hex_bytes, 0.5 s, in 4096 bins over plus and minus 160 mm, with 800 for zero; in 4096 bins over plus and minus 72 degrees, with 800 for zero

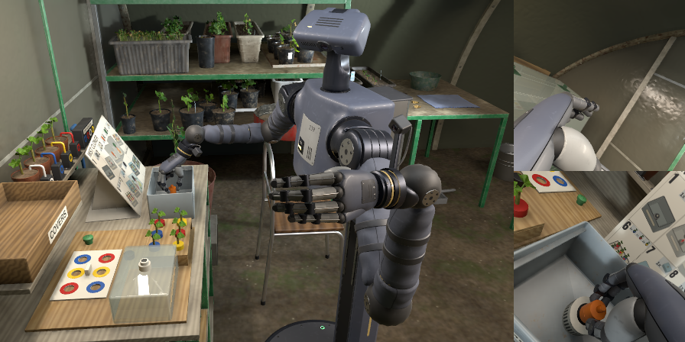R -315 755 1423, 1 100 0, -93 1 -37, 20, tips 15 29 124, 24 64 125, 6 63 125, -10 41 58, -21 41 52. L 47 298 577, -96 13 23, 27 36 89, 96, tips 15 12 123, 21 -106 124, 4 -106 125, -13 -107 122, -28 -104 102. Base. Camera 828, 0 43 90, 100 0 0

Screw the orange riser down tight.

7FF7FB8057F67FFD71F397FD7B281C80081F80780482E8187F98187E57FC80C7EC800800800800800800000800800800800800800800800800800800800800800800800800800
